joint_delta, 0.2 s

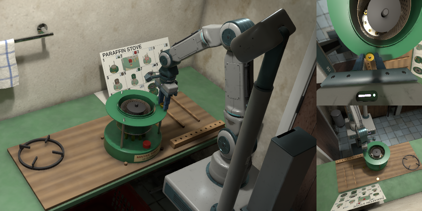R joints 7 13 13 123 -4 45 -75, 451 30 243, 0 0 -100, 99 -12 0, 32. Torso joints 575. Base. Camera -630 977 1253, 62 -53 -58, -58 -81 12

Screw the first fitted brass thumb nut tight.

R545502548501489497219500 B500500500
